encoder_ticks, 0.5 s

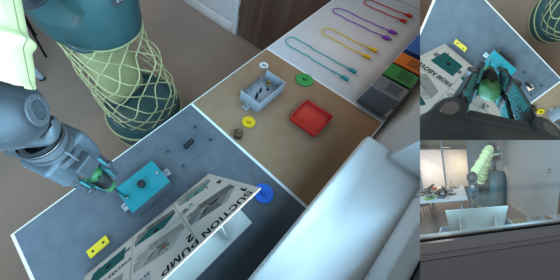R joints 143 -5 -37 102 31 -53 119, 690 -489 222, 0 -2 -100, -22 97 -2, 31. Torso joints 530. Camera 960 -454 645, -28 37 -89, 80 60 -1
3671,1987,1629,3208,2402,1448,3401,31,530

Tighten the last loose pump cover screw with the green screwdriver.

3690,2005,1648,3205,2359,1450,3309,21,530
